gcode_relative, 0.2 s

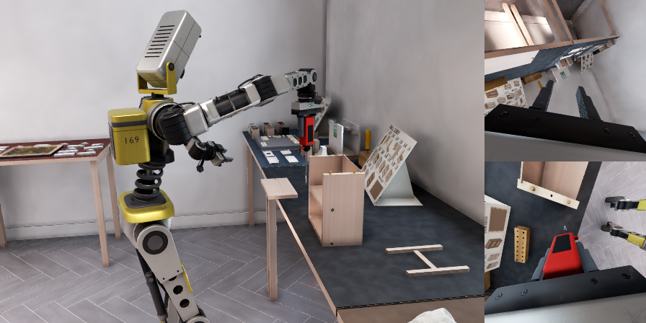R 584 -52 1118, 1 0 -100, -98 -20 -1, 42. L 395 335 967, 80 52 -29, -26 75 61, 44. Base. Camera -223 -1464 1432, 35 90 -25, 93 -37 -3

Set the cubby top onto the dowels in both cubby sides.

T1 G91 G1 X0.0 Y0.0 Z0.0 A0.0 B0.0 C0.0 S32.0
T2 G91 G1 X-0.7 Y-7.5 Z-4.9 A7.8 B0.9 C-2.1 S44.4
